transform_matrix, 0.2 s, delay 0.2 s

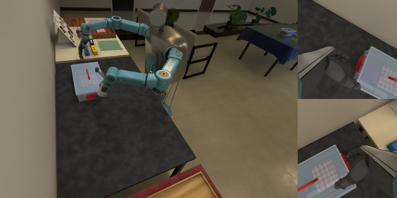R 666 -239 158, -3 76 -65, 48 -56 -68, 88, tips 15 -5 124, 24 99 126, 6 99 125. L 621 238 159, 0 -81 -59, -49 -52 70, 88, tips 15 4 125, 24 -99 125, 6 -98 125. Base. Camera 702 1036 850, -36 -62 -69, -91 39 12
right matrix: 0.879 0.476 -0.027 0.666 0.327 -0.559 0.762 -0.239 0.348 -0.679 -0.647 0.158; gripper: 0.088; thumb: 0.015 -0.005 0.124; index: 0.024 0.099 0.126; middle: 0.006 0.099 0.125
left matrix: 0.873 -0.487 -0.001 0.621 -0.289 -0.517 -0.805 0.238 0.392 0.704 -0.593 0.159; gripper: 0.088; thumb: 0.015 0.004 0.125; index: 0.024 -0.099 0.125; middle: 0.006 -0.098 0.125
base: 0.000 0.000 0.000

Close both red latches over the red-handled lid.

right matrix: 0.959 0.273 0.077 0.659 0.077 -0.513 0.855 -0.266 0.273 -0.814 -0.513 0.141; middle: 0.006 0.098 0.125
left matrix: 0.955 -0.273 0.113 0.639 -0.044 -0.508 -0.860 0.218 0.292 0.817 -0.497 0.143; thumb: 0.015 0.005 0.124; index: 0.023 -0.099 0.125
